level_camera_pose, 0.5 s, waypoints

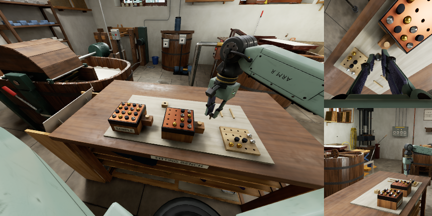R 220 315 349, 1 100 0, -57 0 82, 18. Base. Camera 485, 0 64 77, 100 0 0
R555579337501600500443500582018 B500500500

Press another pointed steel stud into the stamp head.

R521579342500600500443500582000
